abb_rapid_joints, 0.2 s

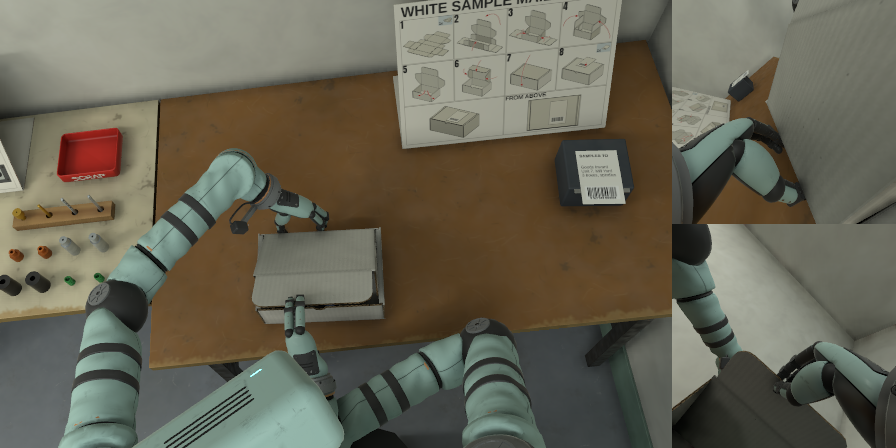R joints 54 19 -95 124 -19 -139 132, 358 28 201, 96 12 -26, 26 3 96, 0, tips 12 40 102, 17 49 104, 1 48 105. L joints 70 28 -54 60 121 -85 -24, 547 32 74, -15 3 -99, -7 100 4, 53, tips 11 -7 104, 16 -72 105, 4 -72 105. Torso joints 246. Base. Camera 23 -119 1189, 43 7 -90, -3 -100 -9
T_ROB_R: MoveAbsJ [54.3,18.8,-95.1,123.9,-18.8,-139.0,132.4], vmax, fine, tool0;
T_ROB_R: g_MoveTo 0.0;
T_ROB_R: Set_thumb [12.0,39.6,102.2];
T_ROB_R: Set_index [16.7,48.7,104.3];
T_ROB_R: Set_middle [1.3,47.8,104.8];
T_ROB_L: MoveAbsJ [70.4,27.5,-53.7,59.9,120.5,-84.7,-23.6], vmax, fine, tool0;
T_ROB_L: g_MoveTo 52.7;
T_ROB_L: Set_thumb [10.7,-6.8,104.1];
T_ROB_L: Set_index [16.4,-72.0,105.2];
T_ROB_L: Set_middle [3.8,-72.1,105.4];
Set_torso [245.9];
Set_base [0.0,0.0,0.0];

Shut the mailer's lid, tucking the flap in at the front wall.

T_ROB_R: MoveAbsJ [52.6,18.9,-96.4,119.5,-21.1,-137.1,135.3], vmax, fine, tool0;
T_ROB_R: Set_thumb [14.6,65.2,86.4];
T_ROB_R: Set_index [16.9,28.7,93.3];
T_ROB_R: Set_middle [4.0,32.3,95.9];
T_ROB_L: MoveAbsJ [70.5,27.4,-53.7,59.6,120.7,-84.8,-23.7], vmax, fine, tool0;
T_ROB_L: g_MoveTo 53.2;
T_ROB_L: Set_thumb [13.2,-5.8,104.5];
T_ROB_L: Set_index [17.7,-71.8,105.0];
T_ROB_L: Set_middle [3.7,-71.6,105.3];
Set_base [0.0,-0.2,0.0];
